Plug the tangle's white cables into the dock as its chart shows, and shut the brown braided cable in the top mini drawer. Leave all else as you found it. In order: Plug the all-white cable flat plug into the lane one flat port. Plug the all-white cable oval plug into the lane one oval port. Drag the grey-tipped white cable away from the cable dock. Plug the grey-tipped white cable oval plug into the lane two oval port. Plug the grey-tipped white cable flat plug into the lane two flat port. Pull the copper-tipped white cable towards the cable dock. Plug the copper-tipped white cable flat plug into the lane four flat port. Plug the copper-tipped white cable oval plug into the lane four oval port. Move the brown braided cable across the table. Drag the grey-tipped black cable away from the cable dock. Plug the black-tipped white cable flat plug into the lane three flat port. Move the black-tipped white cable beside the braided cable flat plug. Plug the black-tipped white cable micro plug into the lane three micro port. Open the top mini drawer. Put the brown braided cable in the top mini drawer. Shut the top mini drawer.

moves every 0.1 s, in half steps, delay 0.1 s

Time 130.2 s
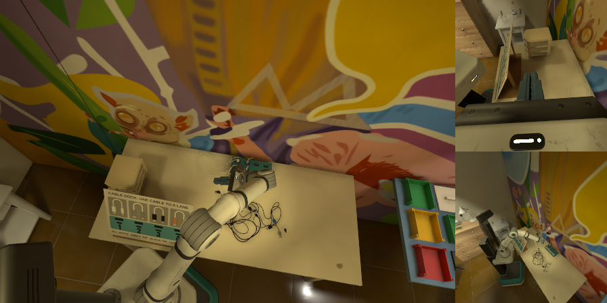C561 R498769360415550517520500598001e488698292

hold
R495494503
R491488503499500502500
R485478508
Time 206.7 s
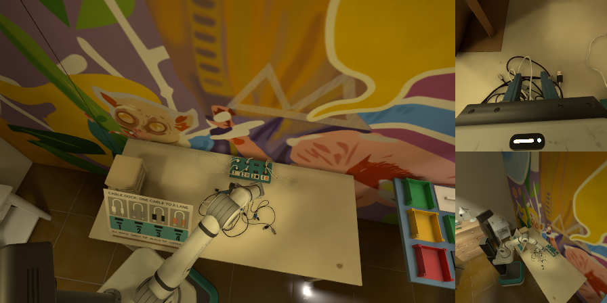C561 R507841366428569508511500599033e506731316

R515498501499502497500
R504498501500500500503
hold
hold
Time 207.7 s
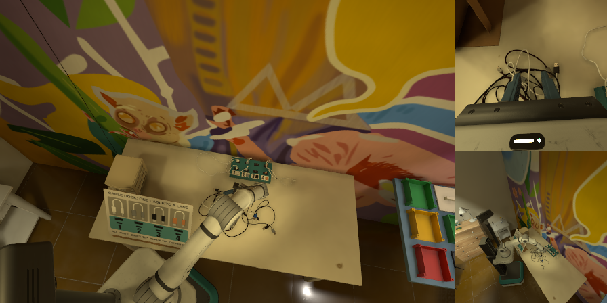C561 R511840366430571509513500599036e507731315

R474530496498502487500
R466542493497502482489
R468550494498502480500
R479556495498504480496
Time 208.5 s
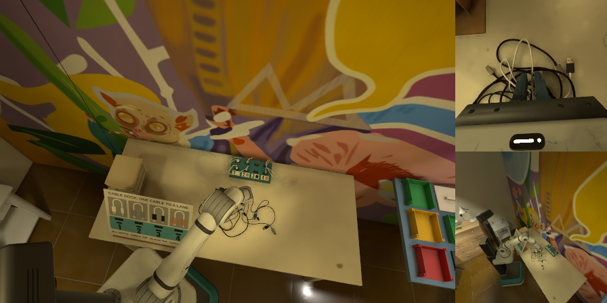C561 R503858364445583509516500599013e502731319

R500506500
R500500500
hold
hold
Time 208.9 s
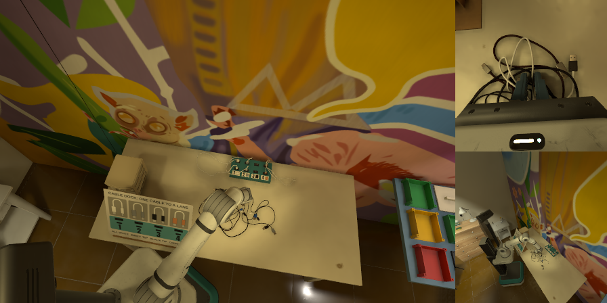C561 R503860364446584509516500599013e502733320

R500500500500500500487
R499502502
hold
hold
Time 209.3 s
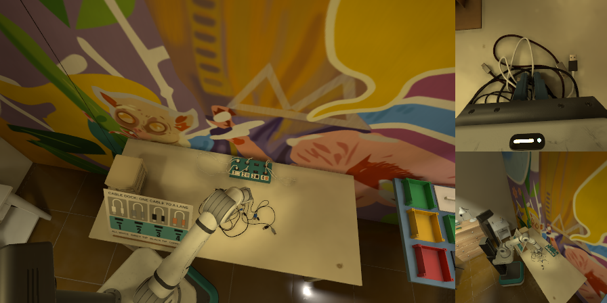C561 R503860365446584509516500599006e502733320

hold
hold
hold
R494498500
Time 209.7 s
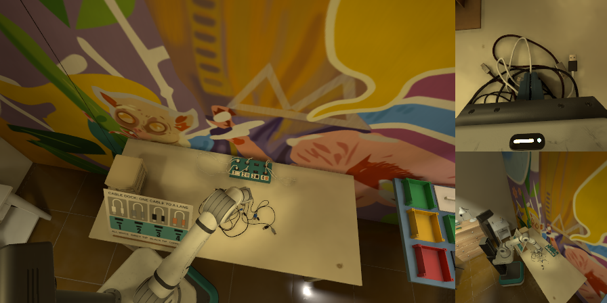C561 R503860365446584509516500599001e502733320

R485494501499498502500
R471490505501496504500
R460488506502494507500
R449486506501492509500
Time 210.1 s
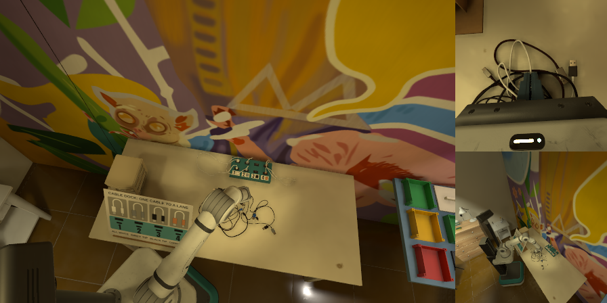C561 R500859365444583508515500599001e500732321

R444486509501490511500
R439490511500490513500
R439494511500492513500
R437496511501492511500
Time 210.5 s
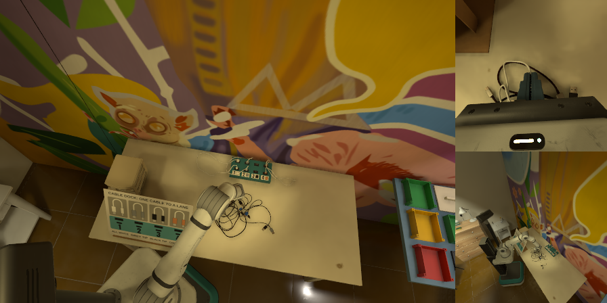C561 R488857367438578505508500600001e496732324

R440496509501492511500
R446496509501492511500
R455498508501492509500
R466498506502494507500
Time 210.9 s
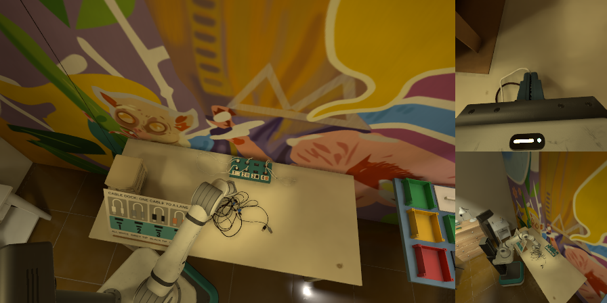C561 R475856369432573501502501600001e491733328

R478498503
hold
R497498501
hold
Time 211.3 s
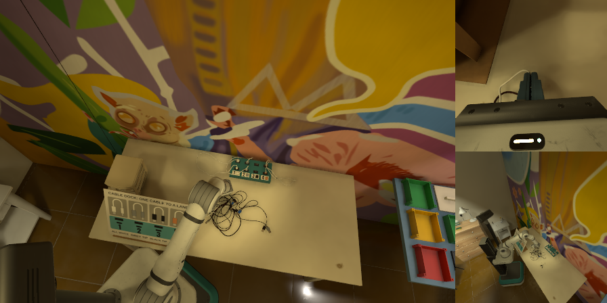C561 R470856370430571499499500600001e488733330

hold
R502498507
R502496513499502502500
R505490523501504503500
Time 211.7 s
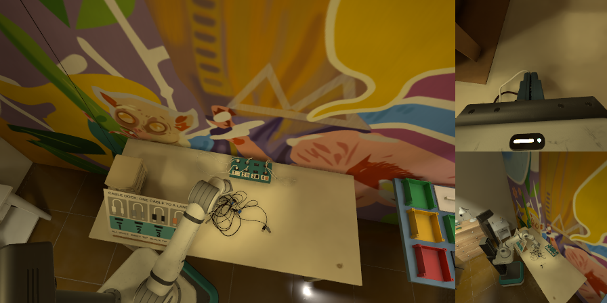C561 R470855371430571499499500600001e488733330

R506486532501506503500
R506482538501508504500
R503482541499510504500
R497480539501510503500
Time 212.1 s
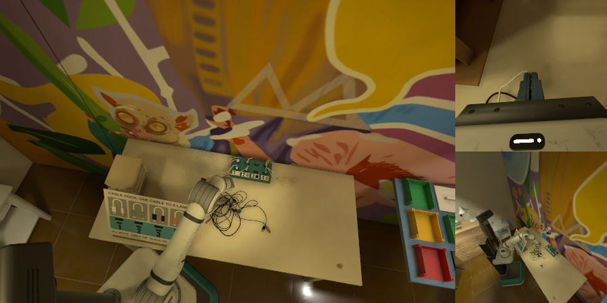C561 R471853377428569503503500600001e488734330

R490476535501508503500
R485474531501508504500
R483476526501508503500
R485480518501506503500
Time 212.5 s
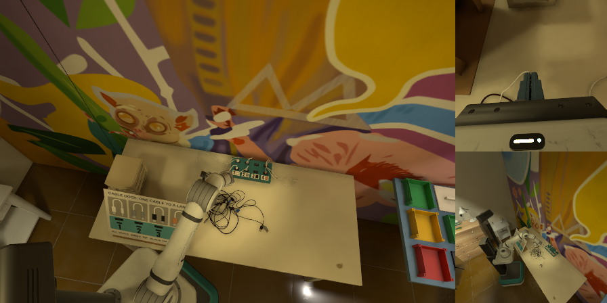C561 R469848385427568507510500600001e486734331

R490486511
hold
R499498502
hold
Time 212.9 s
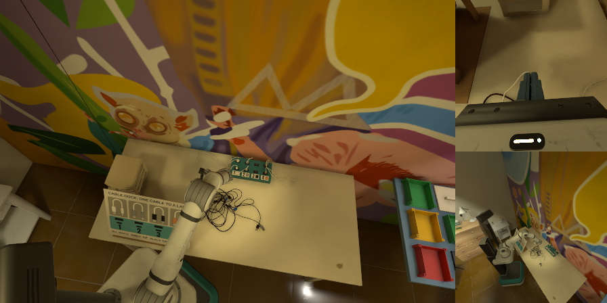C561 R467845388426567510513500599001e485732331

hold
R506492496500502500500
R513482492
R523466487499502502500
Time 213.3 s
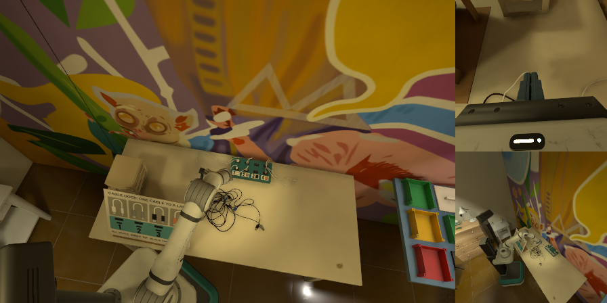C561 R468844388426567510513500599001e485732330

R531454483501504504500
R537444479501504504500
R540442475501504504500
R541442478501504504500
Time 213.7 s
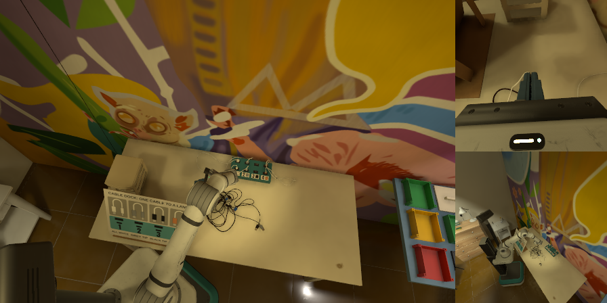C561 R474835384425565512516500599001e488726325

R541442478501504504500
R541442478501504504500
R541442478501504504500
R543442479501504504500
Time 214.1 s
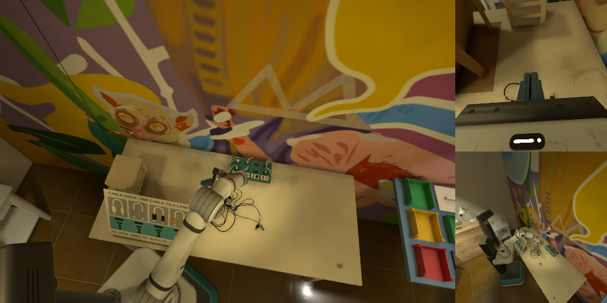C561 R483822379423563515519500598001e491719317

R541442478501504504500
R541442478501504504500
R542442480501504504500
R542446480501502504500
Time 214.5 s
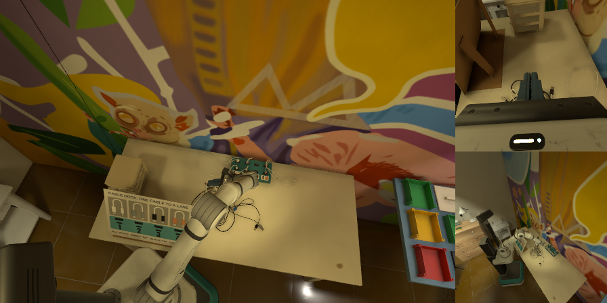C561 R493810375422560518522500597001e493713310

R538450481501502504500
R528462486501502504500
R518476491501502503500
R508490496
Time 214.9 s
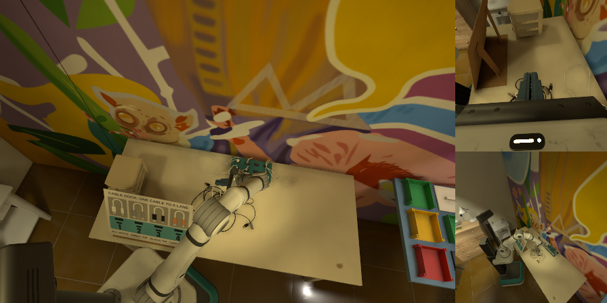C561 R501799371421558520524500597001e495710305

hold
hold
hold
hold
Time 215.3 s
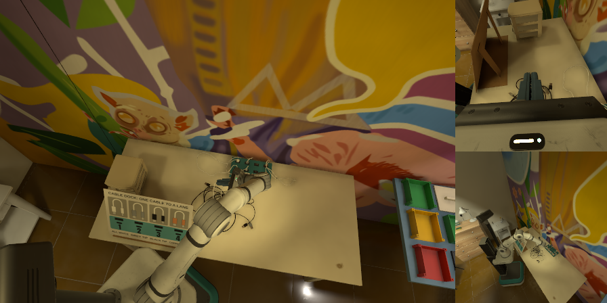C561 R502798370421557520525500597001e496710304

hold
R500496500
R498488499
R497476497
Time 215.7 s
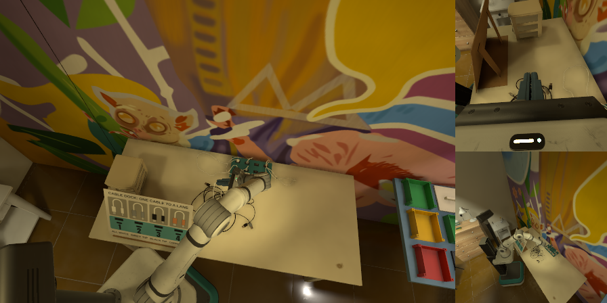C561 R502798370421557520525500597001e496710304

R493458496
R491446495
R491452495
R493468496
